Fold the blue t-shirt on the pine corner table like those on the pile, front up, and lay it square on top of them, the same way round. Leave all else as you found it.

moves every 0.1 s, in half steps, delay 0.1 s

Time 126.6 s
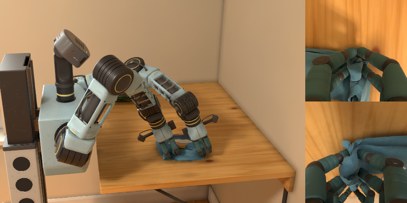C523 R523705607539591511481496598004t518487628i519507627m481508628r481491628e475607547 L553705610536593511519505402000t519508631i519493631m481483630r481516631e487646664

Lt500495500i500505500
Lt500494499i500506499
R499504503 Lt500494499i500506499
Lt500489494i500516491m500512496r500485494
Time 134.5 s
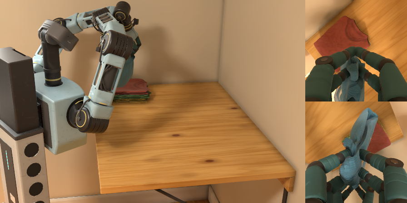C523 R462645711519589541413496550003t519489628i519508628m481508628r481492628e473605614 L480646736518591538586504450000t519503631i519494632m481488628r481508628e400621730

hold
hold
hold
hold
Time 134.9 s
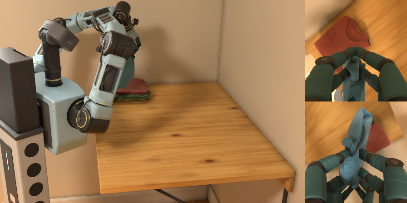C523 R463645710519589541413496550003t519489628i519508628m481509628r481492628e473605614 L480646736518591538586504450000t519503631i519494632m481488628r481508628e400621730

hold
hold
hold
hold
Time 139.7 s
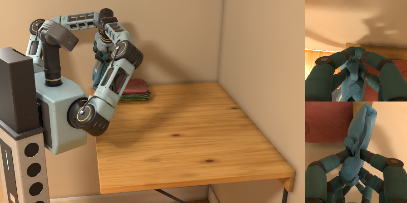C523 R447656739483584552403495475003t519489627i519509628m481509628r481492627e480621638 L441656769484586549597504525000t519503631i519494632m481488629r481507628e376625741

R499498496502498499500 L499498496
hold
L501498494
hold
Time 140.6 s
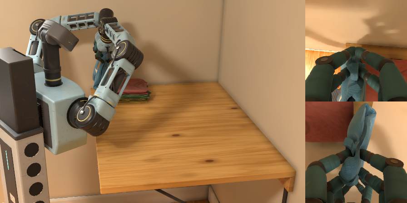C523 R447656739483584552403496474003t519489627i519509628m481509628r481492627e480621638 L441656769484586549597504525000t519503631i519494632m481488629r481507628e376625741

R513502498 L512502500
R519506500 L517506501
R522508500 L522508500
R522510500 L524510501e524494494
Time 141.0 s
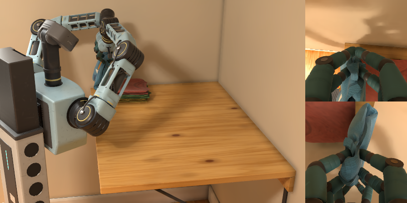C523 R449656739483584552403496474003t519489627i519509628m481509628r481492627e481622638 L443656769483586549597504526000t519503631i519494632m481488629r481507628e377625740

R524512501500500500500 L525512502
R527514501 L525512502
R530516502 L528516503
R531518504 L531518504
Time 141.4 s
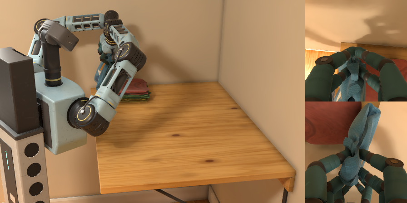C523 R453659740483584552403496474003t519489627i519509628m481509628r481492627e483623638 L447659770483586549597504526000t519503631i519494632m481488629r481507628e381624740

R533520502 L531522504
R533522502 L531522504
R533524502 L533524502
R533526502 L533526502
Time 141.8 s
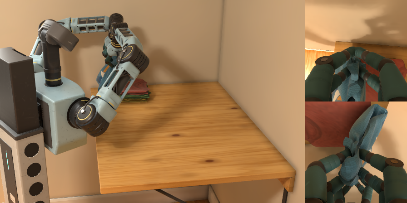C523 R459662741483584552403496474003t519489627i519509628m481509628r481492627e486625638 L453663771483586549597504526000t519503631i519494632m481488629r481507628e386625740

R533528502 L533528502
R533528502 L531528504
R533530502 L531530504
R533530502 L531530504
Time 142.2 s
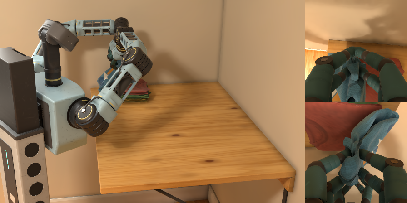C523 R464667742482584552403496474003t519489627i519509628m481509628r481492627e489628638 L459667772483586549597504526000t519503631i519494632m481488629r481507628e392627739

R531532504 L533532502
R531532504 L531532504
R530532502 L531532504
R530530502 L528530503
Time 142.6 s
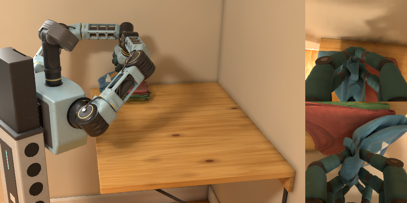C523 R471674743483584552403496474003t519489627i519509628m481509628r481492627e492632639 L465674773483586549597504526000t519503631i519494632m481488629r481507628e399630739

R528530503 L527530501
R527530501 L527530501
R525530502 L525530502
R524528501 L523528502
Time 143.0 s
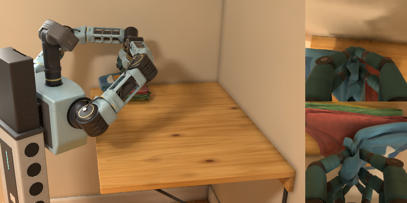C523 R475679744482584552403496474003t519489627i519509628m481509628r481492627e494635639 L470679774483586549597504526000t519503631i519494632m481488629r481507628e402633739

R523528502 L523526502
R522524500 L520526501
R520524501 L520524501
R517520501 L517522501
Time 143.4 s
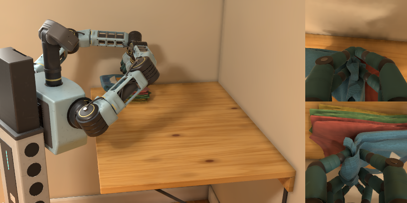C523 R480684745482584552403496474003t519489627i519509628m481509628r481492627e496638640 L474684775483586549597504526000t519503631i519494632m481488629r481507628e408636738

R516520502 L516518502
R513518498 L513516501
R512516500 L512514500
L509510499
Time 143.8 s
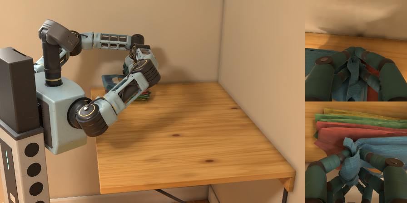C523 R482688745482584552403496474003t519489627i519509628m481509628r481492627e497640640 L477688775483586549597504526000t519503631i519494632m481488629r481507628e410638737

hold
hold
hold
hold
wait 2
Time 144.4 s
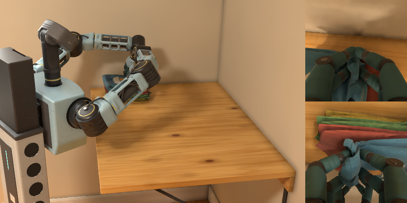C523 R483688745483584552403496475003t519489627i519509628m481509628r481492627e497641640 L477688775483586549597504525000t519503631i519494632m481487629r481507628e411639737

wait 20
Lt500473481i500540466m500535476r500468476
R503502498 Lt500485491i500526483m500525489r500479489
L503502501t500502498i500503496m500507499r500498500
R504500499 Lt500508500i500494499m500501502r500504503
R504500499t500520489i500468477m500468477r500530479 L504502499t500510501i500491500m500499502r500507503
R506498498t500518491i500470480m500471480r500527482 L504502499t500507501r500507502
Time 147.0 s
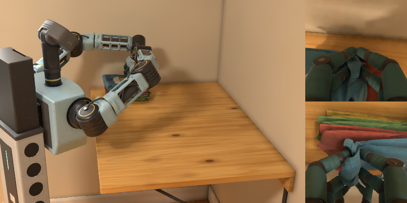C523 R484688745483584552403496475003t519489627i519509628m481509629r481492627e497641640 L478688775483586549597504525003t519510631i519491631m481484631r481512631e412639737

R506500498t500516493i500473483m500473483r500525485 L506502501t500507501i500492501m500498501r500508501
R507500500t499508498i500486493m500486493r500513494 L506502501t500504500i500495500m500499500r500506500
Rt499496502i500504501m500504501r500495502 L506502501t500505500i500495500m500496500r500508500
R506500501t499491503i500510502m500510502r500488503 L506502501r500503499
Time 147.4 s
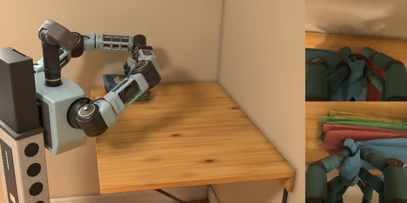C523 R485688745483584552403496474005t519489628i519510629m481509629r481492628e497641640 L479688775483586549597504526017t519516631i519484631m481482632r481519632e412639736

R506500501t500487502i500514502m500515502r500483503 L506502501t500505500i500494500m500495499r500503499
R507500500t500488502i500514502m500513502 L506502501t500504500m500496499
R506500501i500516501m500510501r500490501 L506502501t500506500i500494500m500493499r500504500
R506500501t500497500i500514501m500505500r500496500 L507502500r500503500
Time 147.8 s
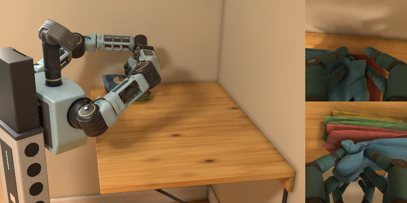C523 R486688746482584552403496474029t519476631i519521630m481522631r481477631e497641641 L480688776483586549597505526027t519522631i519478632m481476631r481523631e414640736

R504500499t500497500i500515500m500505500r500495500 L507502500t500506500i500494500m500492500r500505500
R506500498i500512500r500497500 L507500500
R507500500t500495500i500512500m500505500r500495500 L506500501t500505500i500494500m500492500r500506500
R507500500 L504500499r500504500
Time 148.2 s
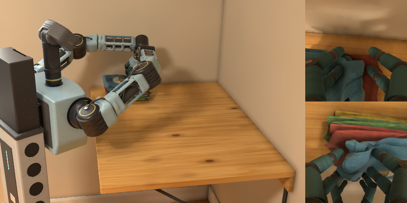C523 R487688746482584552403496474045t519472631i519534631m481527631r481473631e497642641 L482688776483586549597504526039t519528631i519473632m481470630r481527631e415640735

R506500501t500495500i500508500m500505500r500495500 L504500499t500505500i500495500m500493500r500505500
R504498499i500505500 L506500498
R504500499t500496500i500505500m500504500r500495500 L506500498t500504500i500496500m500493501r500504500
R504500499i500503500m500503500 L504500499r500503500
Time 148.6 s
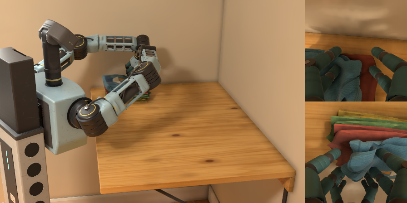C523 R488688747482584552403496474056t519467631i519540631m481532631r481468631e497642641 L483688777483586549597504526049t519533631i519468632m481464630r481532631e416641734

R504500499t500497500i500503500m500503500r500496500 L504500499t500503500i500497500m500495501r500504500
R504498499i500501500r500498500 L504500499
R504498499m500503500r500498500 Lt500502500i500497500
Ri500499501m500502500 L502500499
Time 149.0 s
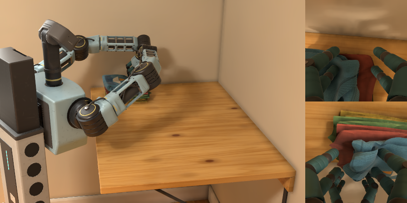C523 R490688747482584552403496474062t519464631i519542631m481535631r481465631e497643641 L484688777483586549597504526055t519536631i519465632m481460631r481536631e418642733

R502496499i500498501 L502496499m500499500
R501490497i500496501 L502490499m500501500
R501480497i500495500 L499482498
R499472496i500495500 L498472497m500502500
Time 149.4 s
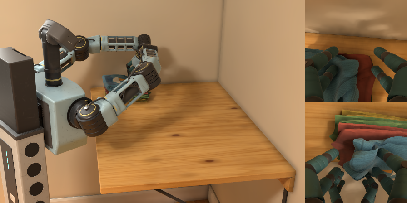C523 R490687747482584552403496474060t519464631i519540631m481536631r481464631e497643641 L484687777483586549597504526057t519536631i519464632m481460631r481536631e419642733

R499464496 L498464497m500503500
R500460493 L499460496m500503500
R500458493 L498458494
R498460489 L497458492
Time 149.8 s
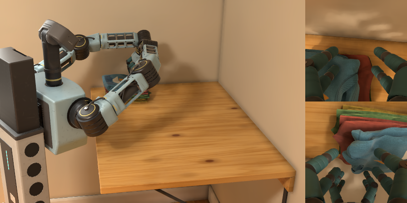C523 R490681746483584552403496474056t519464631i519537631m481536631r481464631e496641641 L484681777483586549597504526057t519536631i519463632m481462631r481536631e419640732

R495458489497500499500 L495456492
R493454486494500499500 L492454491
R492452484492500498500 L489452490
R488452482492500498500 L486452490
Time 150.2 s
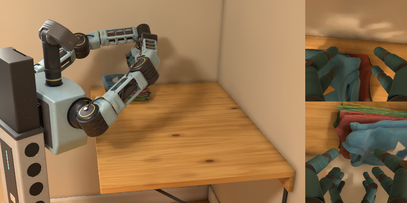C523 R489673744483585550403495474056t519464631i519536631m481536631r481464631e494637641 L484673775484586549597504526057t519536631i519463632m481463631r481536631e419637729

R488454482493500497500 L488454489
R491458482493500497500 L488458489
R492466484494500499500 L489466490
R492476488494500499500 L492474491
